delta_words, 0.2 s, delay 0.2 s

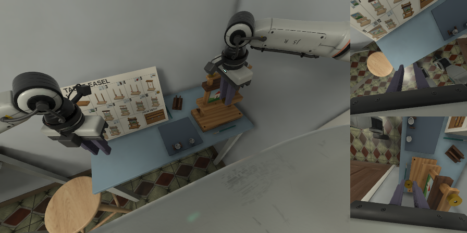R 202 382 379, 18 98 7, -37 0 93, 25. L -248 425 180, 0 100 0, 100 0 1, 30. Base. Head -23 53. Camera 1352, 0 80 61, 100 0 0

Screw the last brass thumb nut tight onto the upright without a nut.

R right 64 up 52 away 61 tipnear 3 ccw 8 close 25 L right 0 B500500500
